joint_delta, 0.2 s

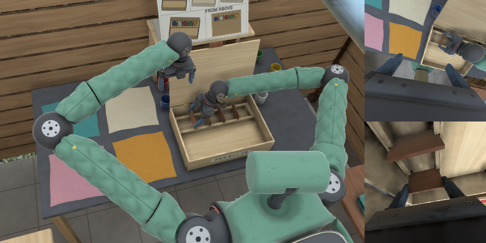R joints 93 43 -103 118 -86 50 -15, 660 -18 76, 2 50 -87, -100 5 0, 82. L joints 116 41 -90 113 -65 97 -106, 634 101 404, 0 0 -100, 0 -100 0, 110. Torso joints 575. Base. Camera -169 453 1450, 50 -25 -83, -35 -93 7

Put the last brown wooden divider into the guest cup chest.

R490498495497489493500490 L496501497504495495501500 T507 B500500500
